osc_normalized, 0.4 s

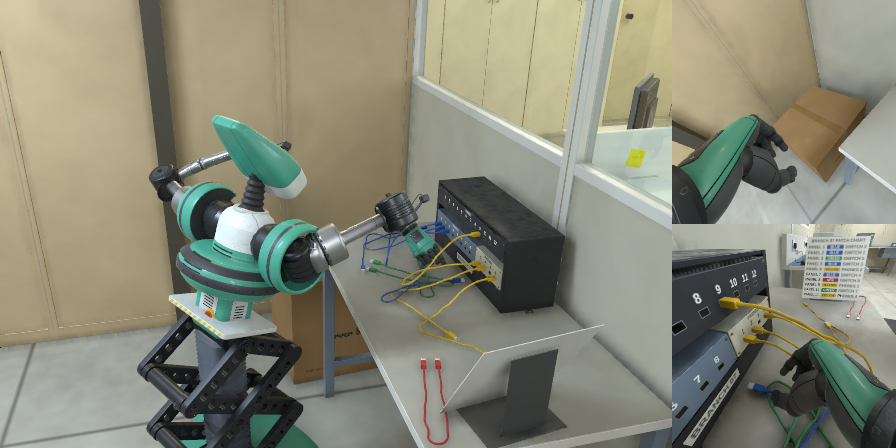R 637 -284 842, 50 -34 -80, -51 -86 4, 14, tips 15 26 124, 15 67 126, 6 44 74, -10 40 66, -21 39 59. L 490 345 961, 14 -17 -98, -76 -65 0, 14, tips 15 -27 124, 15 -68 126, 6 -43 74, -10 -40 66, -21 -39 59. Base. Camera -853 -1338 1776, 63 66 -41, 72 -69 0

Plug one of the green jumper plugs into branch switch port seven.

[0.074, -0.044, -0.113, 0.000, 0.000, 0.000, 0.72, 0.000, 0.000, 0.000, 0.000, 0.000, 0.000, 0.000, 0.000, 0.000, 0.000, 0.000, 0.000, 0.000, 0.000, 0.000, 0.000, 0.000, 0.000, 0.000, 0.000, 0.000, 0.71, 0.000, 0.000, 0.000, 0.000, 0.000, 0.000, 0.000, 0.000, 0.000, 0.000, 0.000, 0.000, 0.000, 0.000, 0.000, 0.000, 0.000, 0.000]
